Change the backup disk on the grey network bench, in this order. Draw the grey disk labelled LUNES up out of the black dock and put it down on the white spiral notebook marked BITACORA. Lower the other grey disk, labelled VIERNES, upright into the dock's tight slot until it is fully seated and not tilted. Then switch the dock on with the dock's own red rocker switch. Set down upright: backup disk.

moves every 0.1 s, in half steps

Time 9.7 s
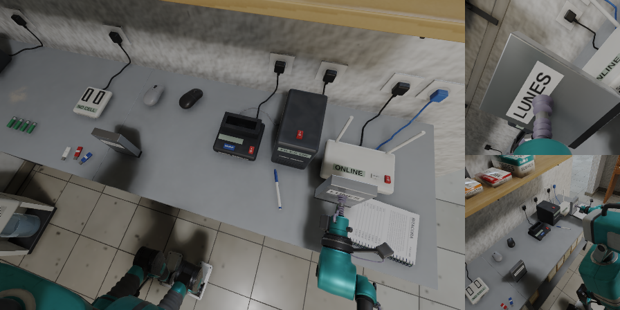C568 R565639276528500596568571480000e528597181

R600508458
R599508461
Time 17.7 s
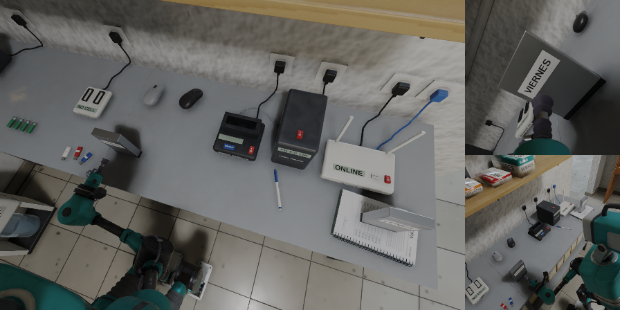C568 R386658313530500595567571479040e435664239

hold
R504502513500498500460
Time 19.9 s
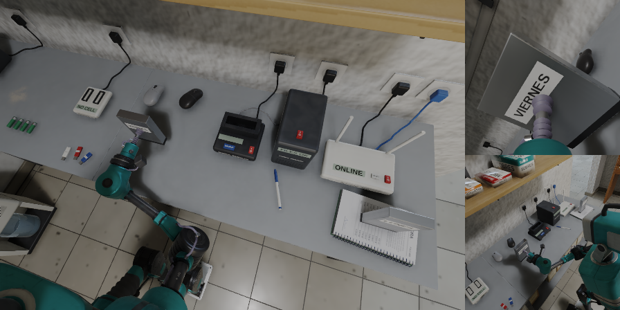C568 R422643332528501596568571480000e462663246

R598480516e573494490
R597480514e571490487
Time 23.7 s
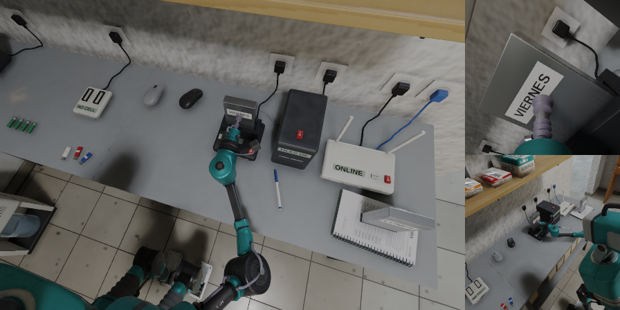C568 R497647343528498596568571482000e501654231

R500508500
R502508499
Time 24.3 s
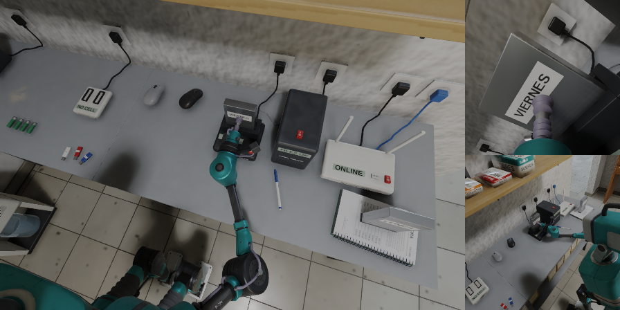C568 R497651343528498596568571482000e500655230

R500508500
R500498500
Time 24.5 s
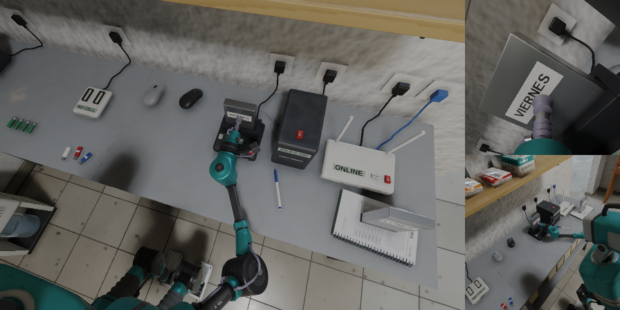C568 R497651343528497596568571482000e499656230

hold
hold
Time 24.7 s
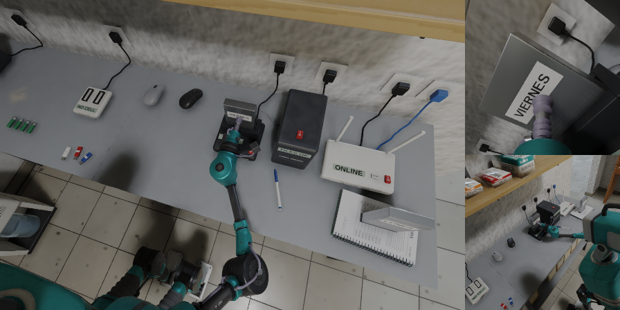C568 R497651343528498596568571482000e500656230

hold
hold
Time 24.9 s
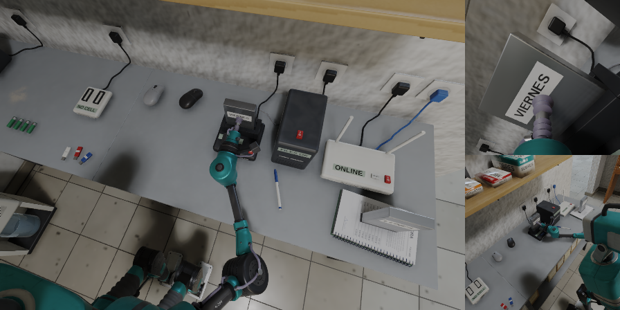C568 R497651343528498596568571482000e500656230

hold
R500500500500500500530
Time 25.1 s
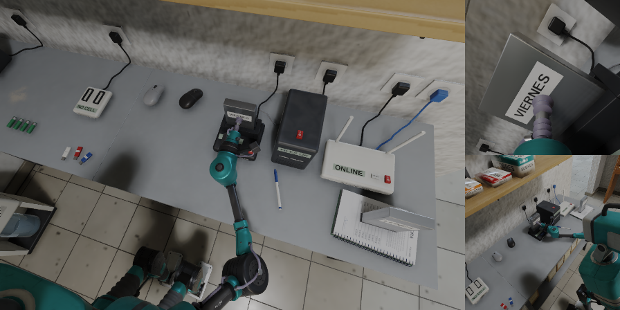C568 R497651343528498596568571482000e500656230

hold
hold
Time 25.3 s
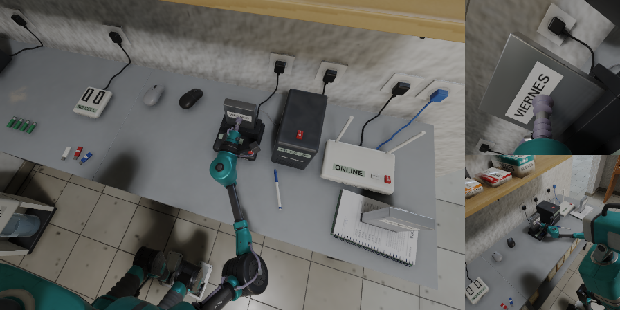C568 R497651343528498596568571482040e500655230

hold
hold
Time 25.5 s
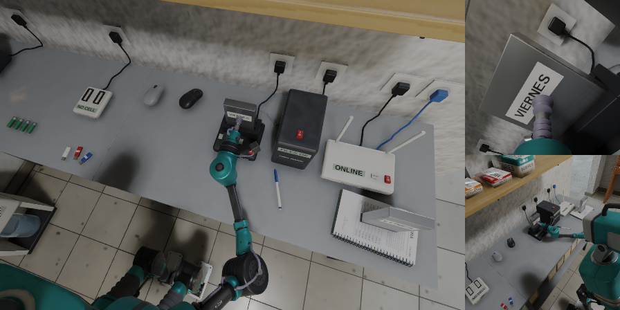C568 R497651343528498596568571482040e500655230

hold
hold
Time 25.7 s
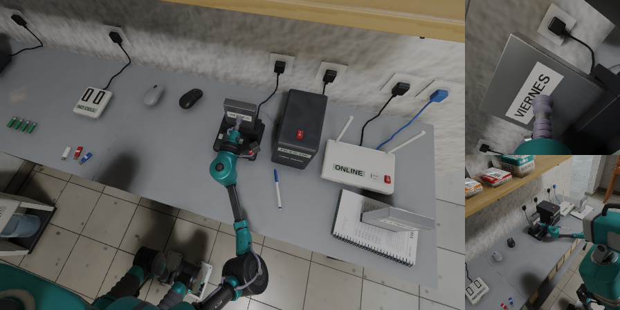C568 R497651343528498596568571482040e500655230

hold
R495500485495498497500
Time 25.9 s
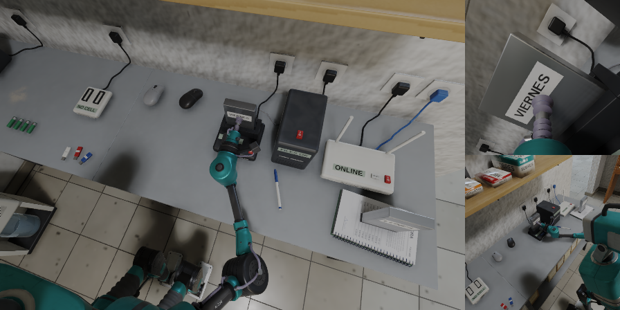C568 R497651343528498596568571482040e500656230

R492500471489496493500
R497502467481494487500
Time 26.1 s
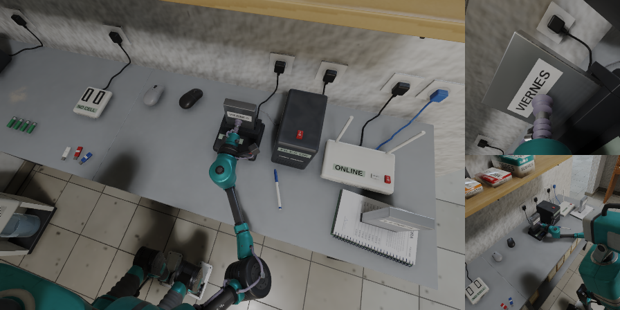C568 R497650340526501596570569480040e502655228

R502508470474492486500
R509512476471490484500
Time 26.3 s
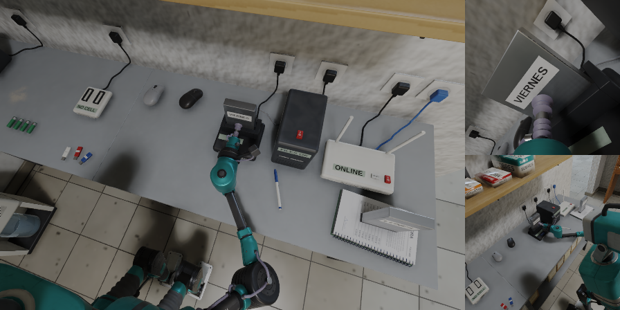C568 R497651336524509597574563476040e507651225

R515512482471490482500
R516514486470490480500
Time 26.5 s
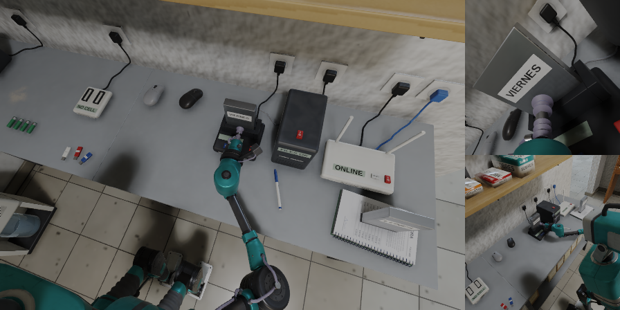C568 R498653335521516596578557474040e512646223

R516514486471490482500
R518514485471490482500
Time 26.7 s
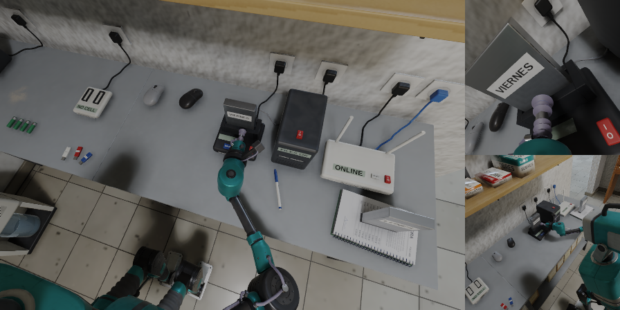C568 R500654333518528594584545470040e516641223

R518514485471490482500
R516512484471490482500
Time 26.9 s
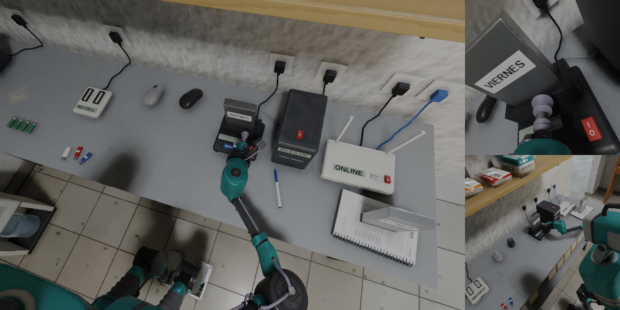C568 R502656331517537591588536469040e519636222

R516512484471490482500
R518514485469490483500
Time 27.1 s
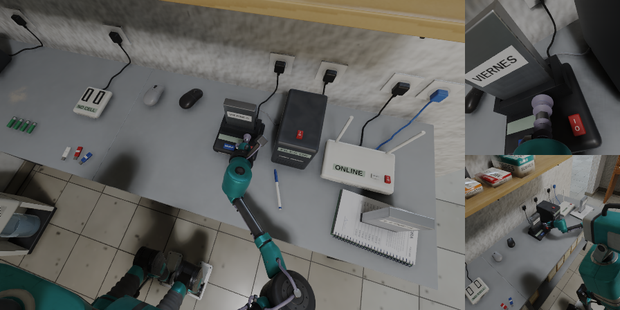C568 R504657329517545588591526469040e522632222

R516514486469490483500
R515516489471490482500
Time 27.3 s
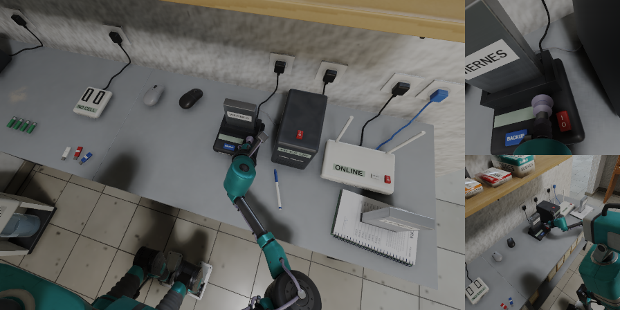C568 R506659328516554582594516470040e523627223

R514520491471490482500
R511526501471490482500
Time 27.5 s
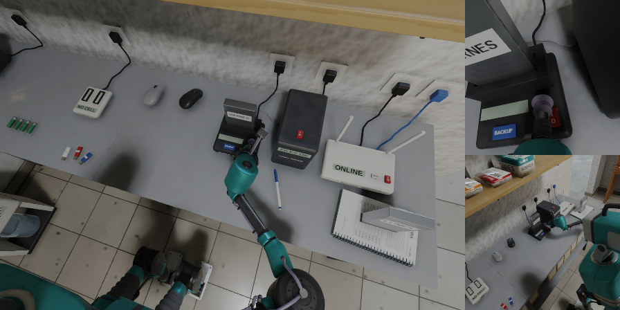C568 R507661327517562576596507473040e524625224

R504530507476492485500
R503530508484494491500
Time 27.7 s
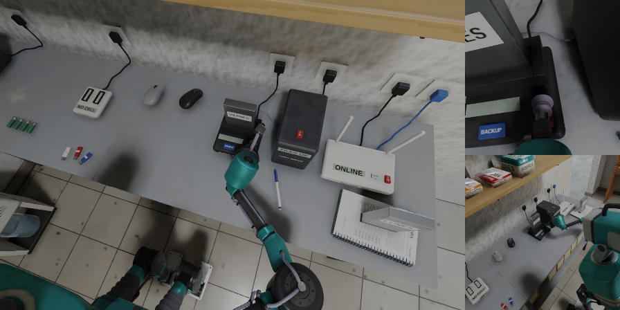C568 R508665327519568571597498476040e523624227

R501526504490498495500
R501522502
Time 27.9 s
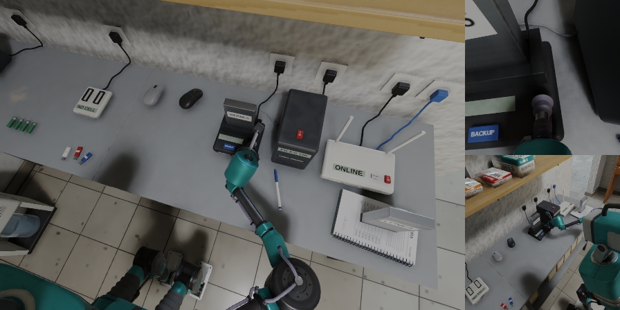C568 R508668328520571568597495477040e522624229

R498522501
hold
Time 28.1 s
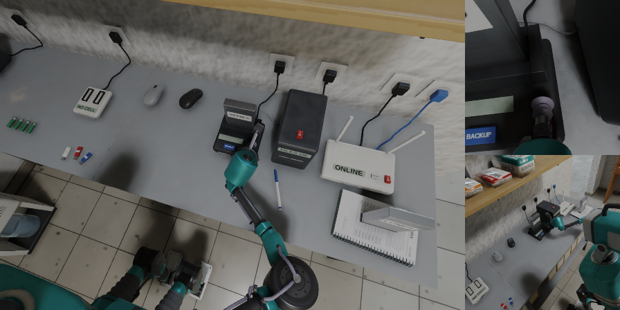C568 R508669328520571568597495477040e522625229

R500510500
hold
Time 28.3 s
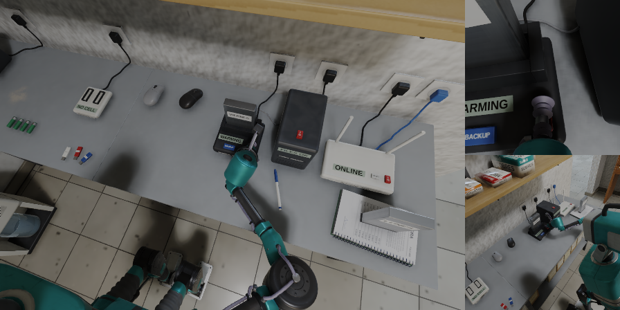C568 R508670328520571568597495477040e522625230

hold
R501486496
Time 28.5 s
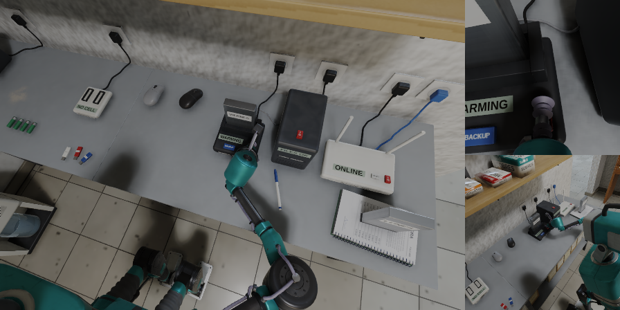C568 R508670328520571568597495477040e522625230

R499466490
R493442473
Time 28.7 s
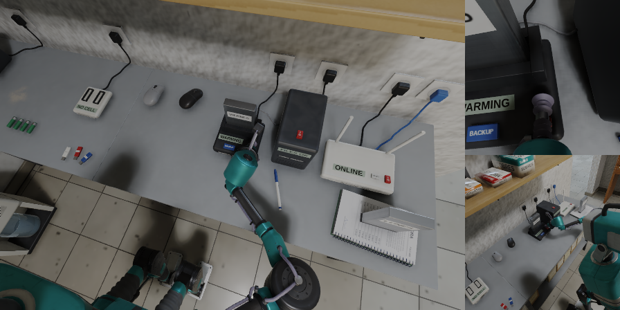C568 R508666327520571568597495477040e523624229

R485428456
R483432442
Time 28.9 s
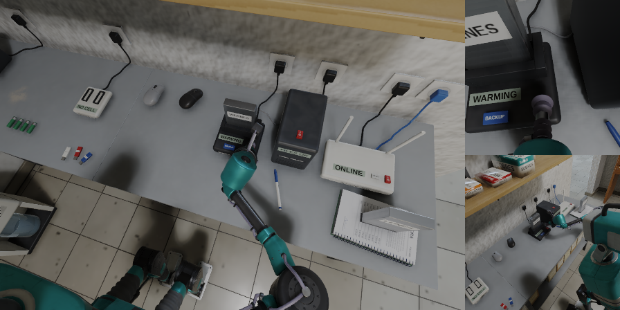C568 R506658322520571568597495477040e525620225

R482442441
R486458452
